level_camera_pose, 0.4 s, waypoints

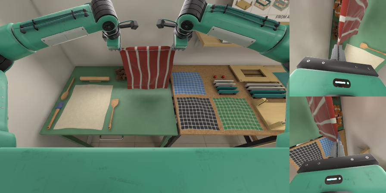R 148 318 525, 0 85 53, 1 -53 85, 3. L -129 321 526, 0 85 52, -1 52 -85, 3. Base. Head 0 55. Camera 1506, 0 82 57, 100 0 0
R537579381500585553501447585003 L468580381500585552499552415003 B500500500 E500500

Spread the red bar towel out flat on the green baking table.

R537579381500585553501447585004 L468580381500585552499552415004
